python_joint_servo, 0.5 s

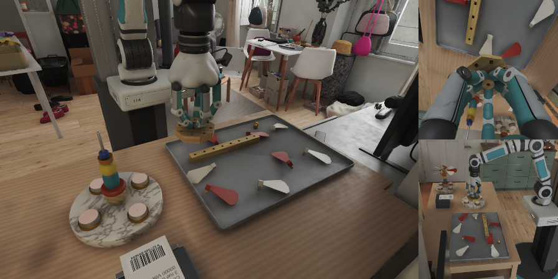R joints 4 15 97 0 67 37, 580 -38 189, 1 0 -100, 75 -66 1, 16, tips 0 -16 146, 15 -5 146, 9 13 146, -10 13 146, -15 -5 146. Torso joints 580. Base. Camera 959 -259 431, -68 47 -56, 55 83 3
arm.servo_j([0.076, 0.260, 1.698, 0.003, 1.173, 0.643])
arm.gripper.move(0.016)
arm.move_thumb(0.000, -0.016, 0.146)
arm.move_index(0.015, -0.005, 0.146)
arm.move_middle(0.009, 0.013, 0.146)
arm.move_ring(-0.010, 0.013, 0.146)
arm.move_little(-0.015, -0.005, 0.146)
torso.move(0.580)
base.move(0.000, 0.000, 0.000)

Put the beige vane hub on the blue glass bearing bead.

arm.servo_j([0.271, 0.244, 1.552, -0.002, 1.337, 0.552])
arm.gripper.move(0.002)
arm.move_thumb(0.000, -0.006, 0.141)
arm.move_index(0.003, 0.000, 0.139)
arm.move_middle(0.001, 0.001, 0.138)
arm.move_ring(-0.003, 0.001, 0.139)
arm.move_little(-0.002, 0.000, 0.139)
